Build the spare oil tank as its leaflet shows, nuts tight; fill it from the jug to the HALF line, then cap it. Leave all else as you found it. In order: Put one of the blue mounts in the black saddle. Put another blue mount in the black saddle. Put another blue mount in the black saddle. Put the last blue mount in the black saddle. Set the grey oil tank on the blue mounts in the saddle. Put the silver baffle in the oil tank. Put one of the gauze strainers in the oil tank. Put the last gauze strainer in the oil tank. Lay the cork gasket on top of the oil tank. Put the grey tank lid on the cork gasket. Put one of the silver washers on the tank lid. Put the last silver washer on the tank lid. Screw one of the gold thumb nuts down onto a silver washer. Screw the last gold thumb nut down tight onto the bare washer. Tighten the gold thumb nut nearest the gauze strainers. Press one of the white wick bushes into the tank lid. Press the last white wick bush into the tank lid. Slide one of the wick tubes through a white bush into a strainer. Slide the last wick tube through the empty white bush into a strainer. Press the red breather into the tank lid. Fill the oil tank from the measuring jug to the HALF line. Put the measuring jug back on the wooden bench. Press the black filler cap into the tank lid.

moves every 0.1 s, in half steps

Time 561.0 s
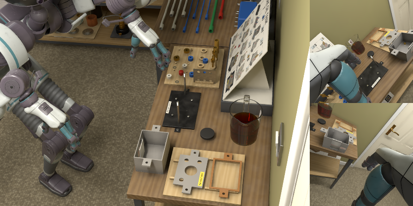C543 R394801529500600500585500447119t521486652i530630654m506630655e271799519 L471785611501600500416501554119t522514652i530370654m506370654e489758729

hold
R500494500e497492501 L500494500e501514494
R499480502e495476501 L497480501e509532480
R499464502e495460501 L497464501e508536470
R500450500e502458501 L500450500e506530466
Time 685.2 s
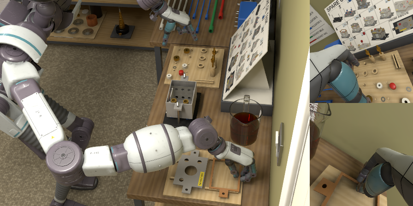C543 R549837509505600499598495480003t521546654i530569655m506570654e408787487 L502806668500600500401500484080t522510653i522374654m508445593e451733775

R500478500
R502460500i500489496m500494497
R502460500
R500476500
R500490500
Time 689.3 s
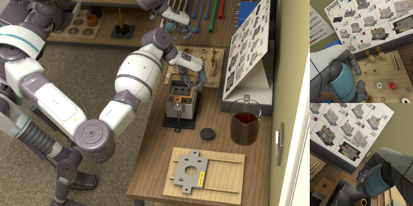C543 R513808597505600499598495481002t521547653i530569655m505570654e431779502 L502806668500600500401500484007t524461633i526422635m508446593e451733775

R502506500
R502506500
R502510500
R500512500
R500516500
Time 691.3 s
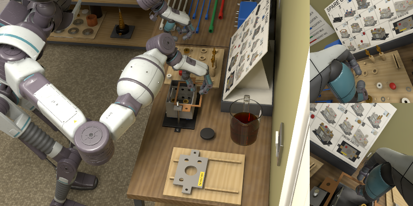C543 R518811595506600499598494483014t521541653i530576654m506575654e430781502 L502806668500600500401500484007t524461633i526422635m508446593e451733775

R528498487
R513500493i500499500
R503498497500500500500i500499500
R500500500
Rt500501500
hold
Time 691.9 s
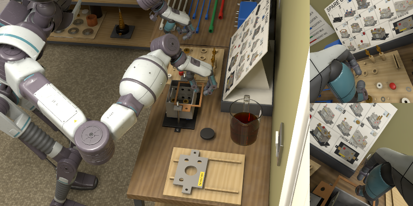C543 R521811594505600499599495484014t521540653i530575655m506576654e430780502 L502806668500600500401500484007t524461633i526422635m508446593e451733775

R500502500
R504510499
R506520499
R506524499
R502522500
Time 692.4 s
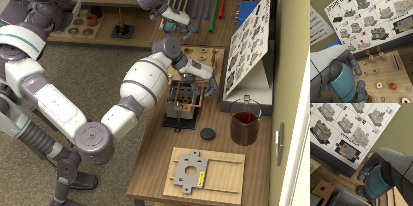C543 R522815594505600499599495484014t521541653i530575655m506576654e430782502 L502806668500600500401500484007t524461633i526422635m508446593e451733775

R500516500
R500510500
hold
R500502500
Rt500502500i500499500m500499500
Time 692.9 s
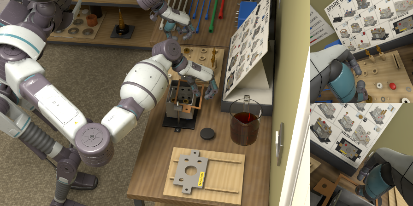C543 R522817594505600499599494484014t521541653i530575655m506576654e430783502 L502806668500600500401500484007t524461633i526422635m508446593e451733775

Rt500505500i500495500m500496500
hold
Rt500505500i500495500m500496500
Rt500504500i500495500m500496500
Rt500504500i500495500m500496500
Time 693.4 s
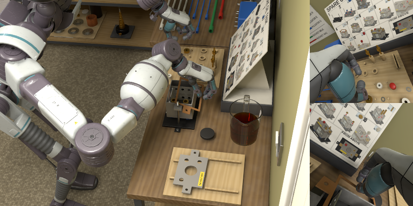C543 R522817594505600499599494484001t521548653i530568655m506570654e430783502 L502806668500600500401500484007t524461633i526422635m508446593e451733775

R500498500t500504500i500495500m500496500
R500486500m500496500
R500472500t500503499i500497499m500499500
R500464500t501509497i500493497m500498499
R500466500t501509497m500498499
